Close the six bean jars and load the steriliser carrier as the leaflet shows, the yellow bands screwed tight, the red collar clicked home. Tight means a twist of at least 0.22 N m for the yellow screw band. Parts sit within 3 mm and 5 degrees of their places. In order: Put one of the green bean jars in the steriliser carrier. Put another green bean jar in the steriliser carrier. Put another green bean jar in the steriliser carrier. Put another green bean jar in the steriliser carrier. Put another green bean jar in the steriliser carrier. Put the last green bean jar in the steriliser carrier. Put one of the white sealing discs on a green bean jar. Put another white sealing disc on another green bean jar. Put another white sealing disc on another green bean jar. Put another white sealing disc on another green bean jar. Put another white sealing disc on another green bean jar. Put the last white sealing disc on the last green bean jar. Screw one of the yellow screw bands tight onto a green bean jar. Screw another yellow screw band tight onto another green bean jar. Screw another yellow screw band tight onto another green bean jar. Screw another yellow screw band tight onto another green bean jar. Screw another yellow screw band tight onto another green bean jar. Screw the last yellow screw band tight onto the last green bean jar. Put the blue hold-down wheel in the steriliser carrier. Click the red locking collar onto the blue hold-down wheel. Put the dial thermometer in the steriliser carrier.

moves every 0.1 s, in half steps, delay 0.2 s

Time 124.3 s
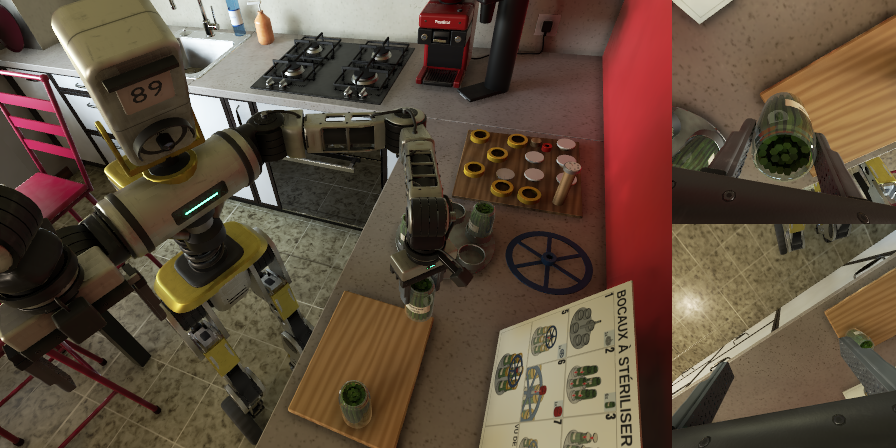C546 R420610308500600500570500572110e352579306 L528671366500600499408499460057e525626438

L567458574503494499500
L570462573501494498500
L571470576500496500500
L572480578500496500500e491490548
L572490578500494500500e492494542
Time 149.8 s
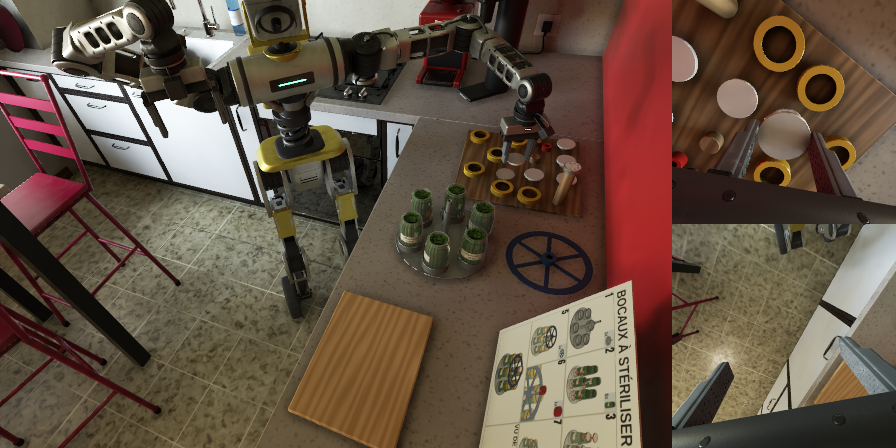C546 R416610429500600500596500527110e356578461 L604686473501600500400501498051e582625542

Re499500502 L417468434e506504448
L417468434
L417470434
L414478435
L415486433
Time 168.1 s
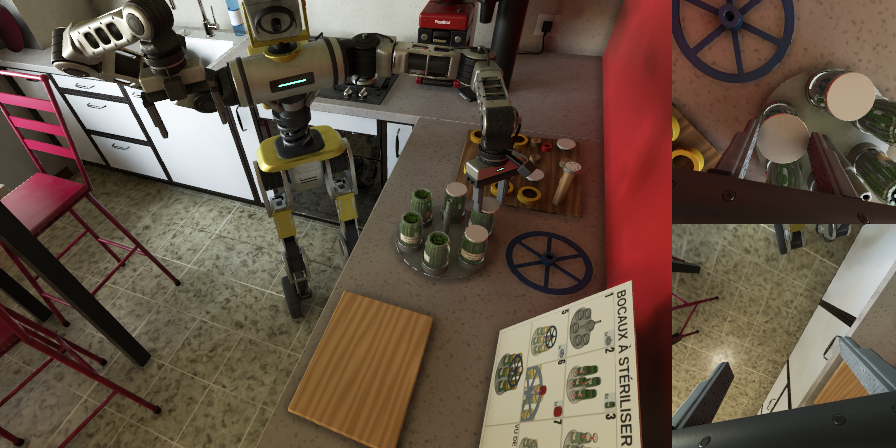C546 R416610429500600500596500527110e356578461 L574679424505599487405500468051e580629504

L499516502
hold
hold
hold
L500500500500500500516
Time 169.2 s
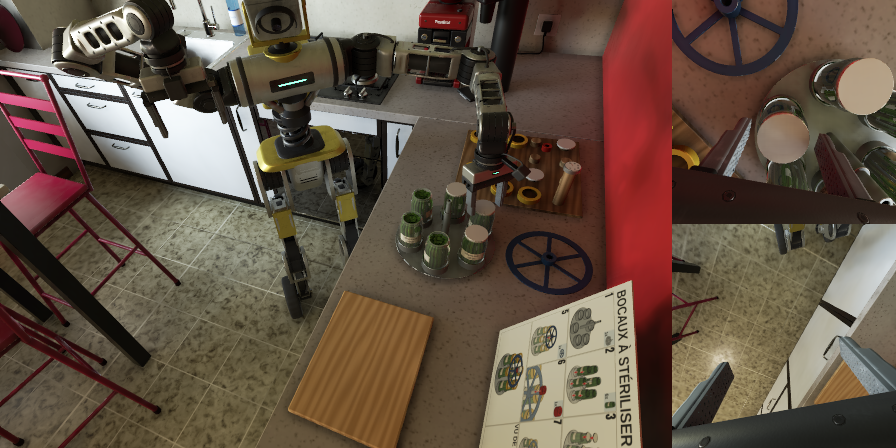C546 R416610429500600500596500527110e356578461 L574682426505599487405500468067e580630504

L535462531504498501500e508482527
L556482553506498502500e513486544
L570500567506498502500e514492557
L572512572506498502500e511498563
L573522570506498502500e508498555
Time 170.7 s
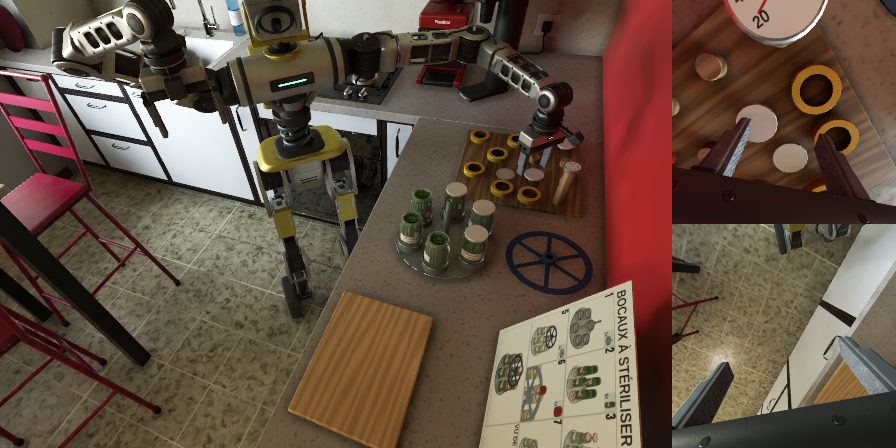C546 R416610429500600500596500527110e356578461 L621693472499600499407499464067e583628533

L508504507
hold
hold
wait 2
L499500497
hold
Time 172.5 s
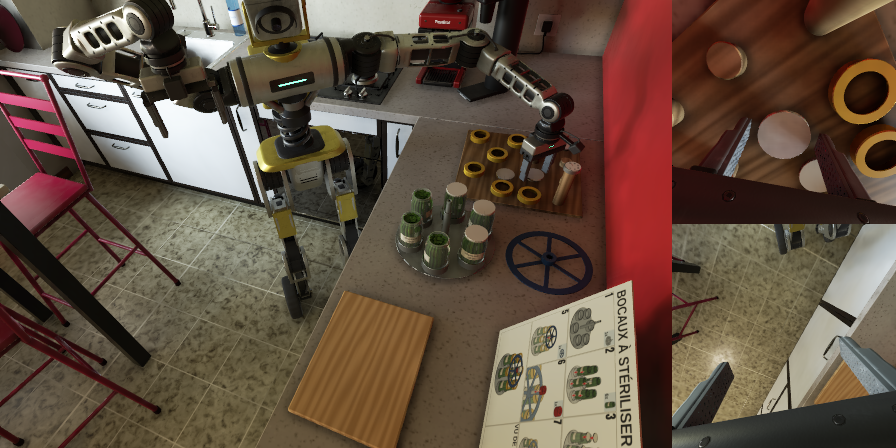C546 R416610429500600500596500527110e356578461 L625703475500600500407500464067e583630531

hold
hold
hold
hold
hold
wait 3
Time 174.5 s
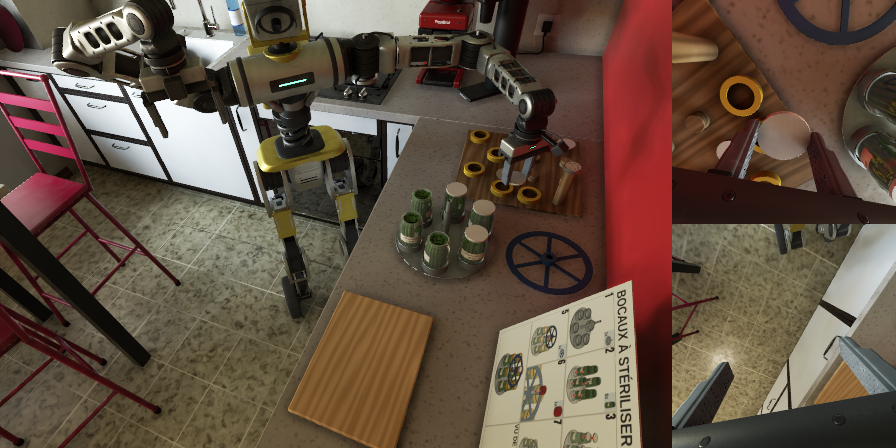C546 R416610429500600500596500527110e356578461 L596681447500600500407500464051e583627518

L423462428
L424466426
L422468426
L421468427
L421472427e463484420
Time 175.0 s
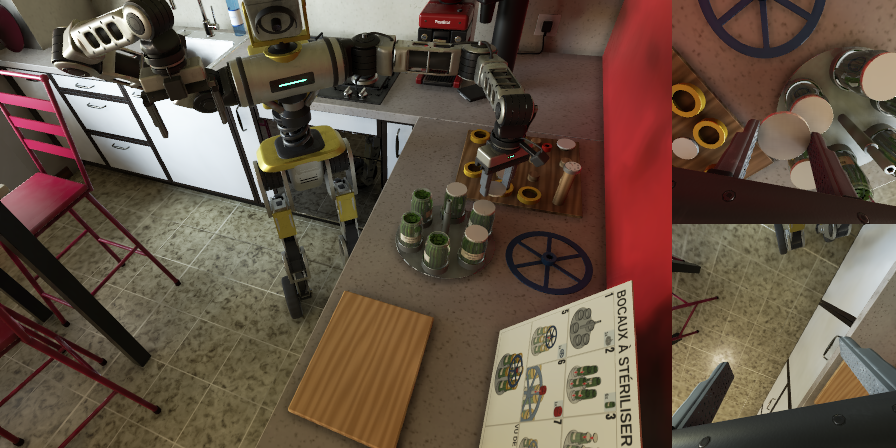C546 R416610429500600500596500527110e356578461 L573671426500600500407500464051e578626499

L422486426e457488420
L420504425e451496424
L421526427e446506426
L425534429
L436536440
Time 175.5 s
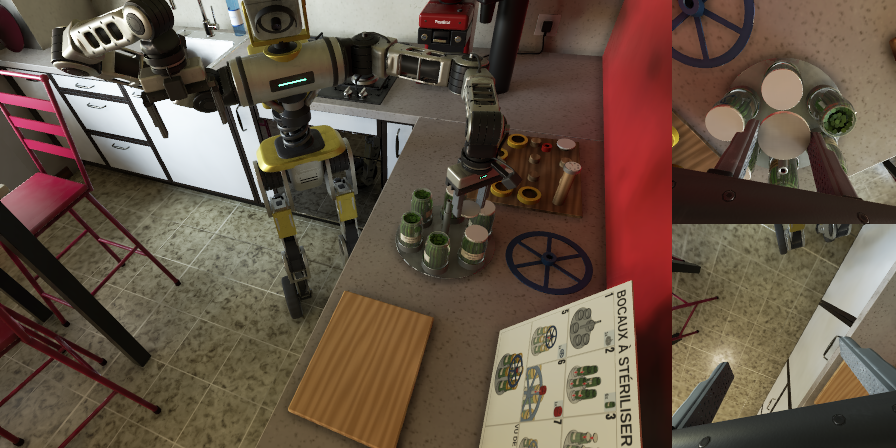C546 R416610428500600500596500527110e356578461 L554670408500600500407500464051e566624479

L450530452
L472518474
hold
hold
hold
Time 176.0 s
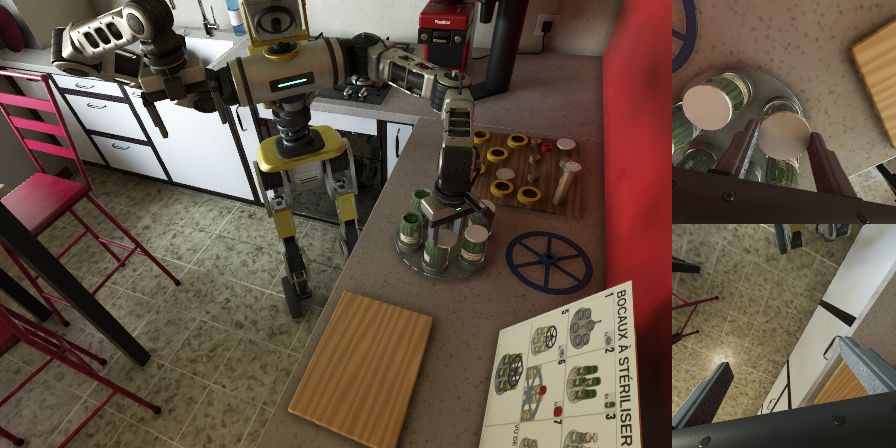C546 R416610428500600500596500527110e356578461 L543676398500600500407500464051e556627469

hold
hold
L494512519
L488526534
L490528530
L494520515
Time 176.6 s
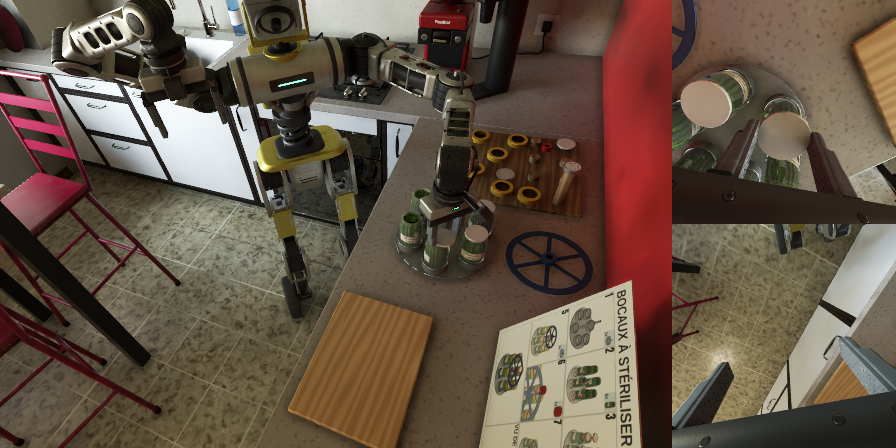C546 R416610429500600500596500527110e356578461 L542679401500600500407500464051e559629472

L496516505
L499514502
L499510502
hold
L500502500
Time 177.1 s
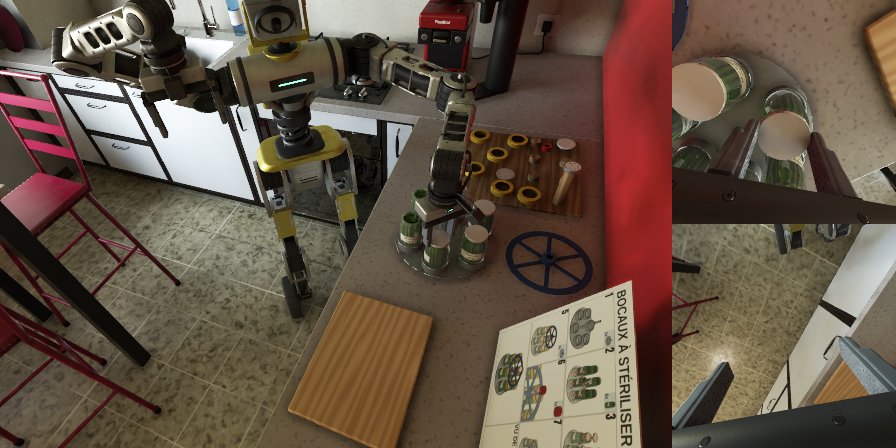C546 R416610429500600500596500527110e356578461 L541683404500600500407500464051e561631473

hold
L500502500502500501516
hold
L500500500500500500500
hold
L502494501
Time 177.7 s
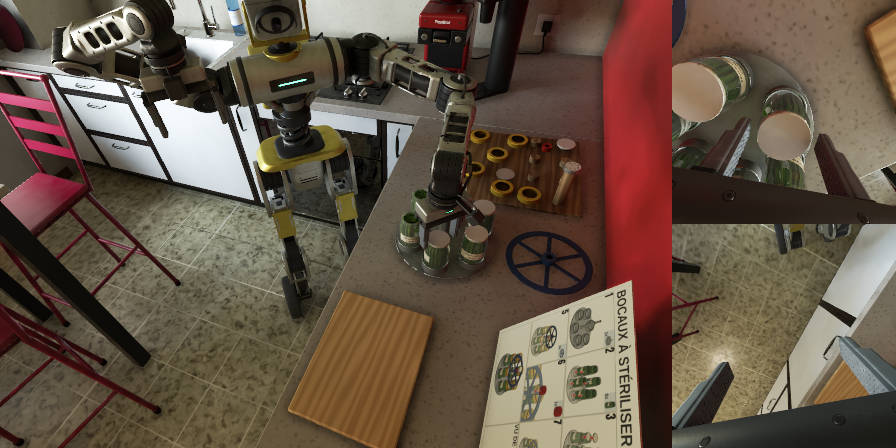C546 R416610429500600500596500527110e356578461 L541683404500600500407500464067e560631473

L505470504500502500500
L514446512501504498500
L537436530501512498500e529466529
L560442550501520496500e545468548
L573452564503524497500
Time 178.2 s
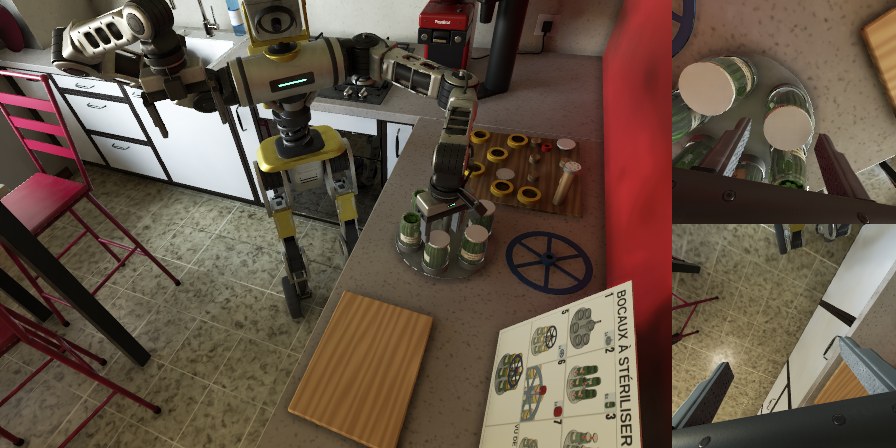C546 R416610428500600500596500527110e356578461 L544676406500600500406501467067e563627476

L578464568503526497500
L582478570503528497500
L583494572506528496500
L583510572506528496500
L583518572506528496500
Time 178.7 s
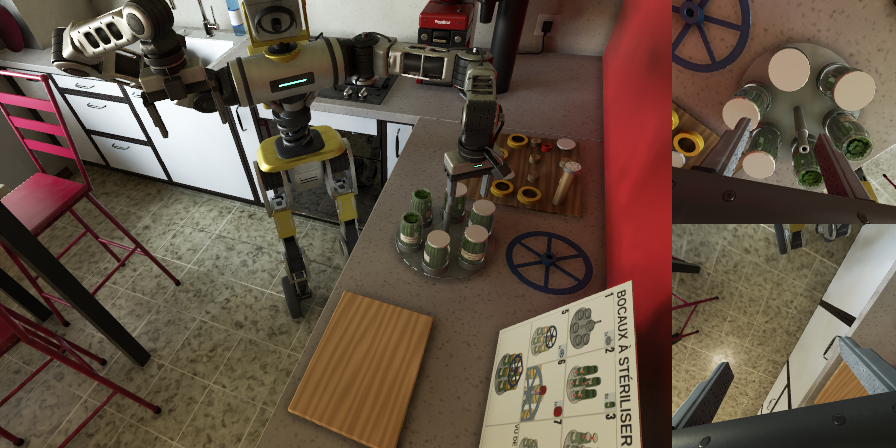C546 R416610429500600500596500527110e356578461 L564666423504600502401504490067e576624494

L583524572504526495500
L581526571506526496500e522502574
L581526571505528498500e517498569
L582524570505528498500
L583524572506528496500
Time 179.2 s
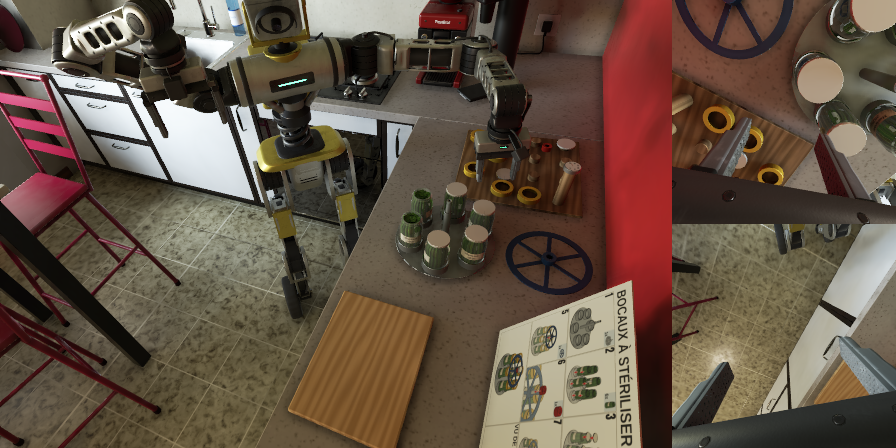C546 R416610429500600500596500527110e356578461 L586671442508600505401507515067e582625513

L583524572506528496500
L581524571505526498500
L582524570505526498500
L582526570506528496500
L581526571508528497500
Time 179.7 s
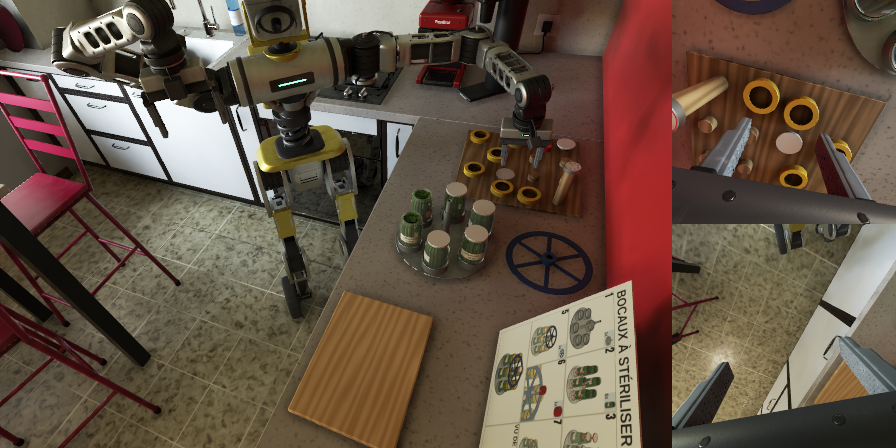C546 R416610429500600500596500527110e356578461 L607678461512599507409508540067e583626529

L581524571508528497500
L584524570508528497500
L583524572507526499500
L581524571507526499500
L581524571508528497500
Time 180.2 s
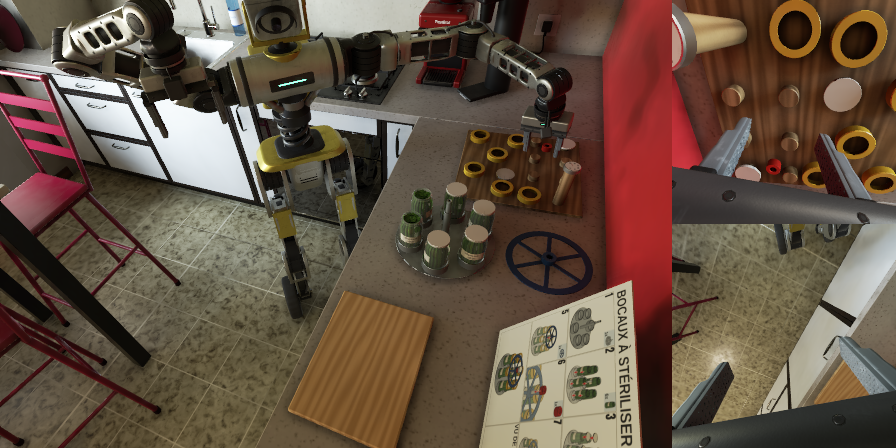C546 R416610429500600500596500527110e356578461 L629684480516598510422506562067e583626536

L582526570508528497500
L582526570507528499500
L581524567507526499500
L569520558507522499500
L553516545505518498500
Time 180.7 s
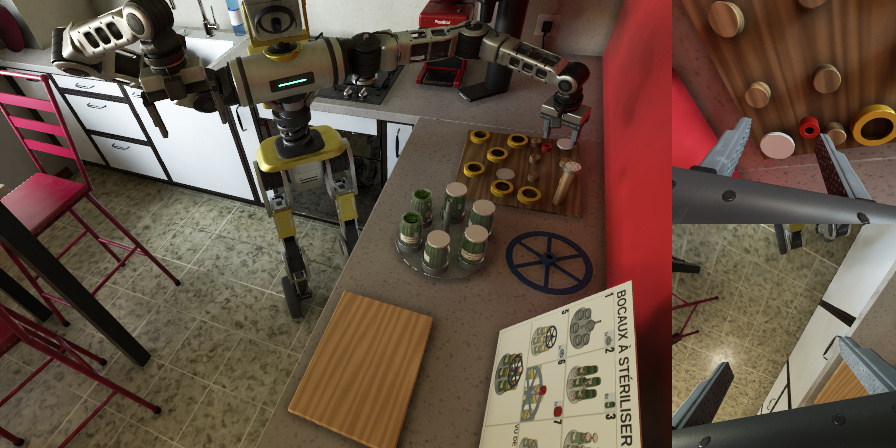C546 R416610429500600500596500527110e356578461 L651691500520597512440502580067e583628534

L531508525503512497500
hold
hold
hold
L501522498
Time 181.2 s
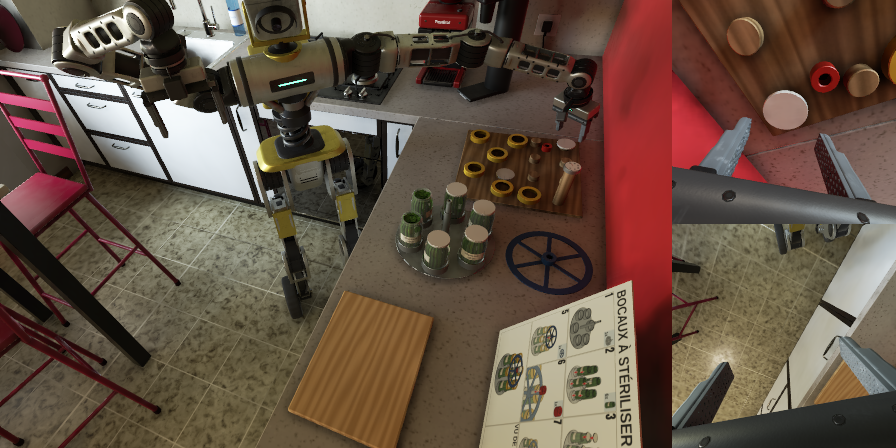C546 R416610429500600500596500527110e356578461 L660694508522597513449500586067e583629530

L501542498
L501542498
L501530498
L500516500
hold
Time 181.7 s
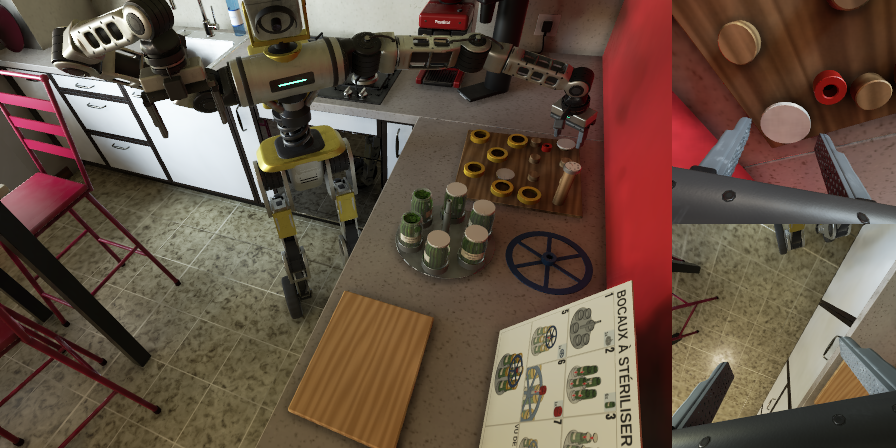C546 R416610428500600500596500527110e356578461 L661701508522597513449500586067e583633527

hold
L500498500500500500471
hold
L500500500
hold
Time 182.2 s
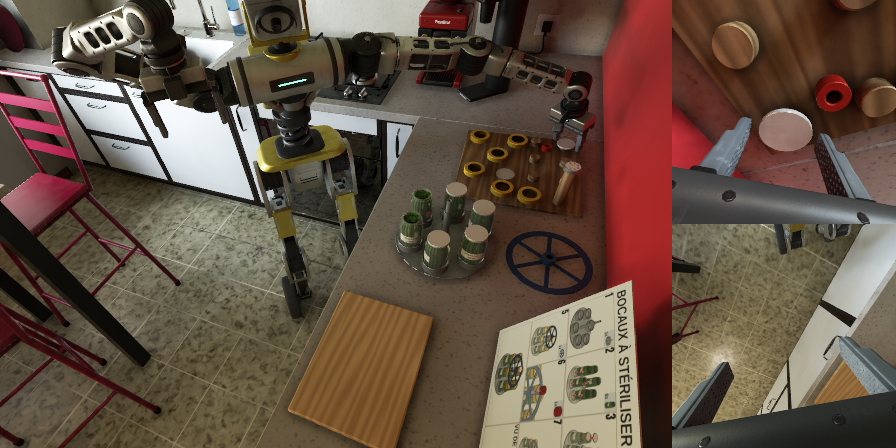C546 R416610429500600500596500527110e356578461 L661702507522597513449500586051e583633526

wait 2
L490474492500498500500
L475452481500496500500
L447450466499492502500
L423464450499490502500
L412472441499488502500
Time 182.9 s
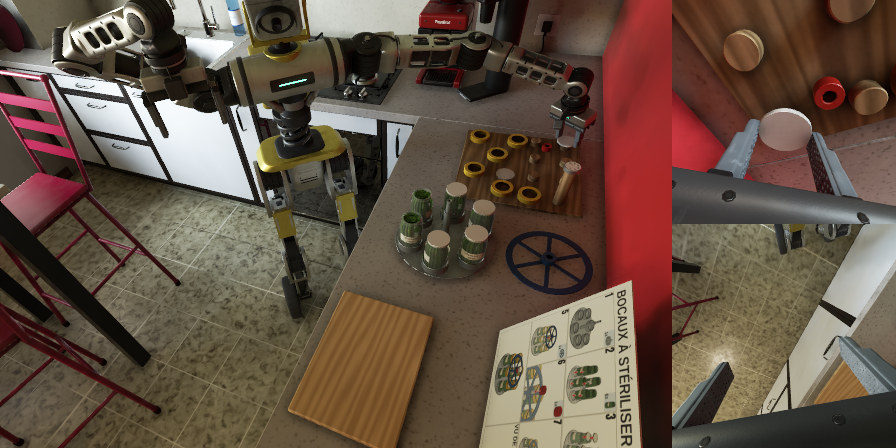C546 R416610429500600500596500527110e356578461 L655695504522597514446500584051e583628534

L407474437499488502500
L407474437499486502500
L407474437499486502500
L407474437499488502500
L405474436501488503500
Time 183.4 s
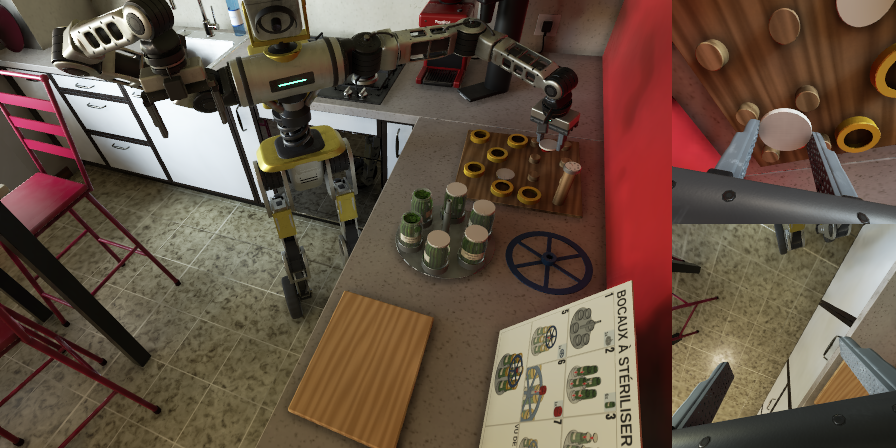C546 R416610429500600500596500527110e356578461 L634688489521597515438501578051e582626540

L406476434501486503500
L406476434501486503500
L407474437499488502500
L407474437499488502500e503502449
L407474437499486502500e502498441
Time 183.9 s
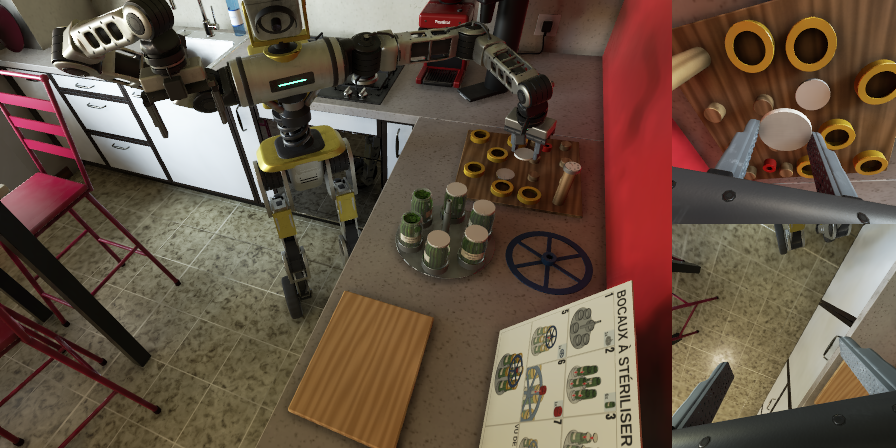C546 R416610429500600500596500527110e356578461 L609681472518597518429500570051e583627532

L407474437499486502500
L409474437502488501500
L409474437502488501500
L409474437500488500500
L407474437499486502500e482484422
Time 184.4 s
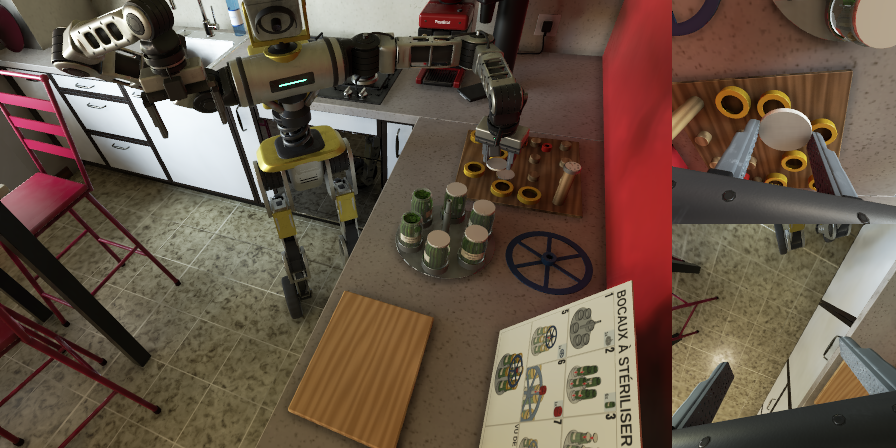C546 R416610429500600500596500527110e356578461 L584674455516597520421500562051e582628514

Re501500498 L406474439499486502500e476464421
Re501500498 L409474437500488500500e469454421
L407480437500488500500e461452420
L407488437500486500500e454454421
L407494437500486500500e446466420
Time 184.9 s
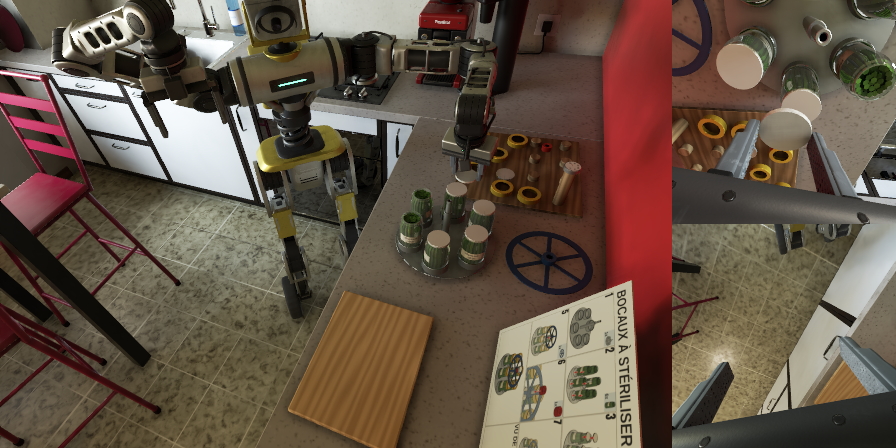C546 R416610429500600500596500527110e356578461 L557666437513597522414500551051e575619493

L407504437500488500500
L410522440500488500500
L415540442500488500500
L429546452500490500500
L446540463499492502500
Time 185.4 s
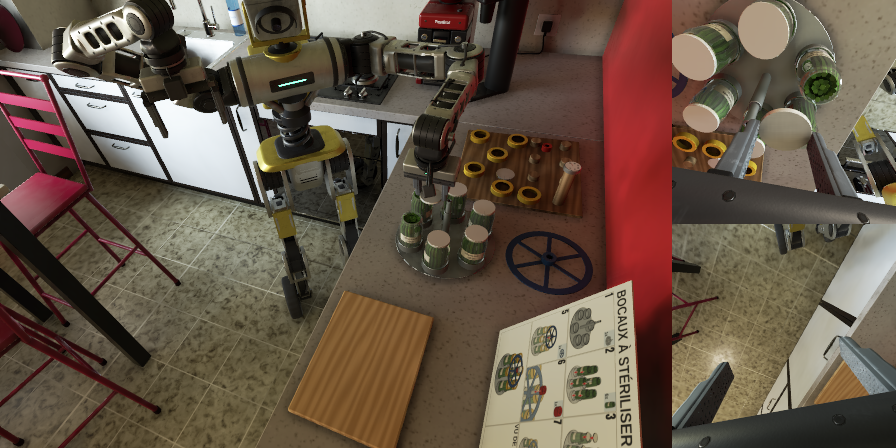C546 R416610429500600500596500527110e356578461 L533670421511596524408500540051e559617472

L470524479
hold
hold
hold
hold
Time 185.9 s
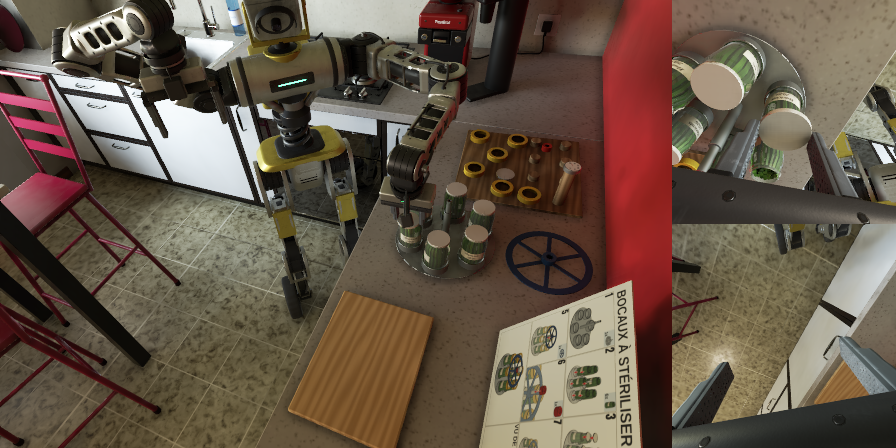C546 R416610429500600500596500527110e356578461 L526675415509597524407500537051e553620467

hold
L509512525
L518524546
L518528542e533504526
L510522523
L503518510
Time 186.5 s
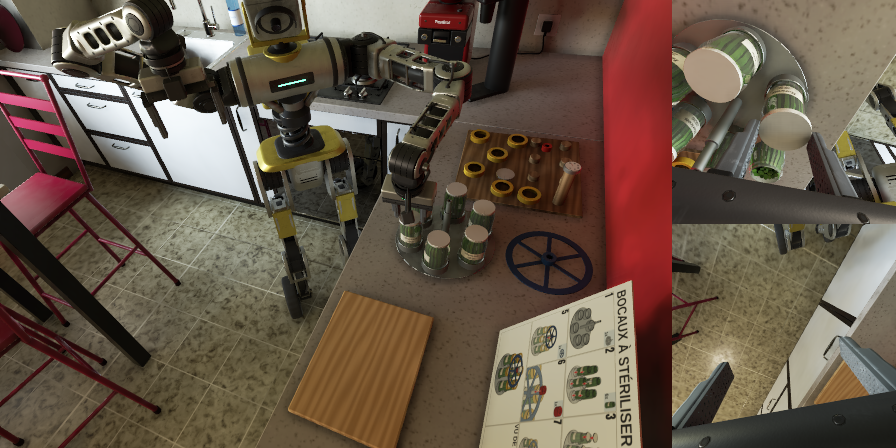C546 R416610429500600500596500527110e356578461 L529679422509597524407500537051e559621472

L501516503501500498500
L500510500
hold
hold
L500504500500500500516
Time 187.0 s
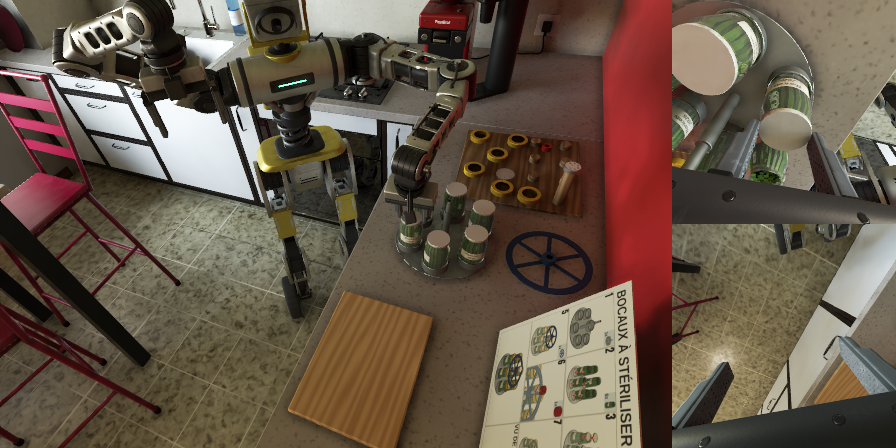C546 R416610429500600500596500527110e356578461 L529682423510597524407500537051e560622472

hold
hold
hold
L502496501
L502476505
